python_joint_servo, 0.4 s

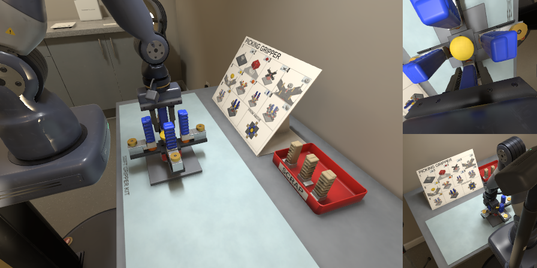R joints -8 32 124 0 24 -82, 336 38 116, 0 0 -100, -100 -1 0, 38. Torso joints 538. Base. Camera 293 -478 466, 23 76 -61, 95 -31 -3
arm.servo_j([-0.140, 0.553, 2.163, -0.009, 0.423, -1.438])
arm.gripper.move(0.038)
torso.move(0.538)
base.move(0.000, 0.000, 0.000)

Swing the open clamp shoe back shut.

arm.servo_j([-0.137, 0.500, 2.164, 0.004, 0.469, -1.453])
